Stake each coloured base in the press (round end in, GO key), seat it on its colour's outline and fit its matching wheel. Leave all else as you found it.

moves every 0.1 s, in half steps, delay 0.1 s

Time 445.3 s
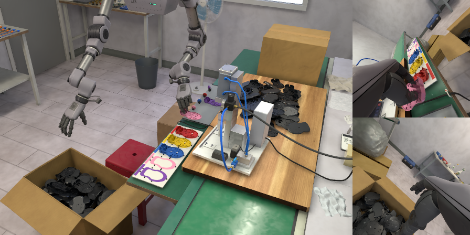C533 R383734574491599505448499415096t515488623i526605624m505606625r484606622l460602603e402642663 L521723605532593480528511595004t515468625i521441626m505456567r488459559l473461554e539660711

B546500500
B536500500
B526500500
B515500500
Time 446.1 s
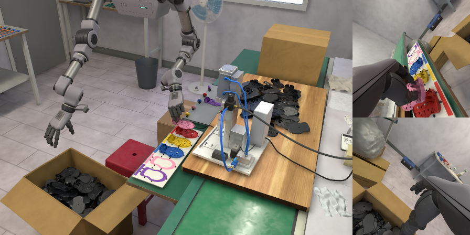C533 R376734559491599505448500415096t515488623i526605624m505606625r484606622l460602603e395642647 L513723590532593480528511596004t515468625i521441626m505456567r488459559l473461554e531660695

Lt502494498
hold
hold
L508500494
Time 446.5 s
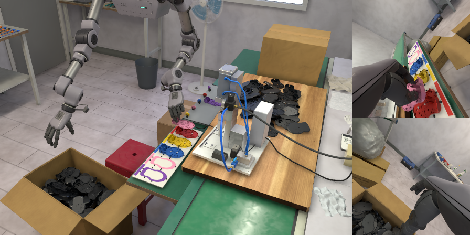C533 R376734559491599505448500415096t515488623i526605624m505606625r484606622l460602603e395642647 L513723589532593480528511596004t515468624i521441626m505456567r488459559l473461554e531660695

L519500485
L542498468501502499500
L561498453
L572498444501502499500
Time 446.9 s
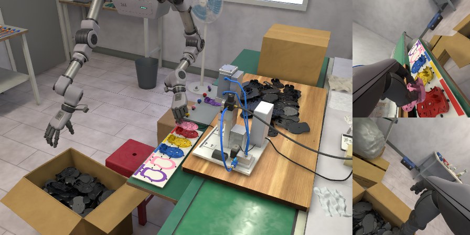C533 R376734559491599505448500415096t515488623i526605624m505606625r484606622l460602603e395642647 L521723583532593481529510595004t515468624i521441626m505456567r488459559l473461554e542659688

L573500442503502500500
L571502448t501493499i499507498
L567506455501500499500t501494499i499506498
L562510461
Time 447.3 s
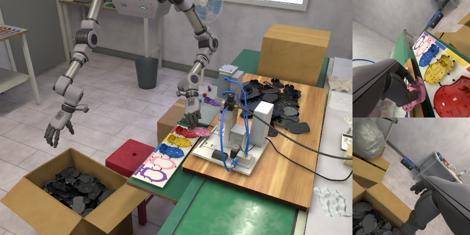C533 R376734558491599505448500415096t515488623i526605624m505606625r484606622l460602603e395642647 L537724572532593482530508595004t515468625i521441626m505456567r488459559l473461554e557654675

L552510466
L537506477t502494498
L523504486
hold
